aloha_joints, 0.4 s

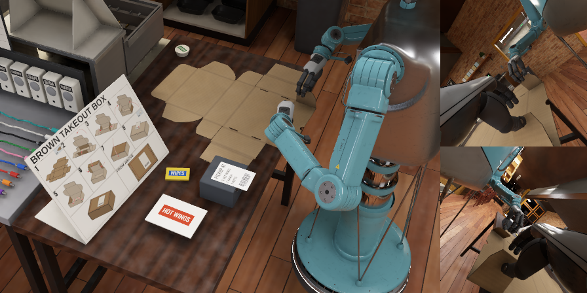R joints 7 43 -34 115 90 -46 -64, 321 -81 853, 7 46 -88, 14 87 47, 31, tips 15 25 124, 21 70 125, 4 70 125. L joints -4 39 -24 121 78 -43 -55, 320 89 853, 15 -44 -88, -29 83 -47, 30, tips 15 -25 124, 21 -70 125, 4 -70 125. Torso joints 335. Base. Camera -118 1390 2078, 33 -63 -71, -88 -48 2
[-0.071, 0.680, -0.419, 2.107, 1.363, -0.753, -0.967, 0.31, 0.015, -0.025, 0.124, 0.021, -0.070, 0.125, 0.004, -0.070, 0.125, 0.130, 0.750, -0.586, 2.009, 1.576, -0.800, -1.121, 0.32, 0.015, 0.025, 0.124, 0.021, 0.070, 0.125, 0.004, 0.070, 0.125, 0.335, 0.000, 0.000, 0.000]

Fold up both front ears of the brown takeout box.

[-0.039, 0.575, -0.511, 2.010, 1.280, -0.719, -1.000, 0.31, 0.016, -0.025, 0.125, 0.021, -0.070, 0.125, 0.004, -0.070, 0.125, 0.146, 0.642, -0.661, 1.917, 1.496, -0.769, -1.148, 0.31, 0.015, 0.026, 0.124, 0.021, 0.070, 0.125, 0.004, 0.070, 0.125, 0.335, 0.000, 0.000, 0.000]
